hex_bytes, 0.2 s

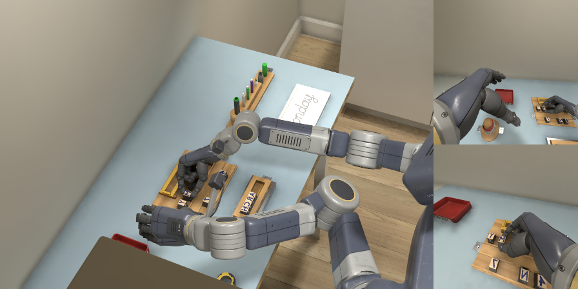R -169 1511 1108, -24 82 -52, -91 0 42, 6, tips 15 31 125, 16 61 126, 6 43 74, -10 40 66, -22 39 60. L -173 1254 861, -6 77 64, 99 13 -6, 96, tips 15 12 123, 21 -106 124, 4 -106 125, -13 -107 122, -28 -104 102. Camera 1545, -5 77 64, 100 6 0

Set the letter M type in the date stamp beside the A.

8238017D2800800800FFF8018417E48017C57DB8018007E58007F77E880C7FE7EB800800800800800800000800800800800800800800800800800800800800800800
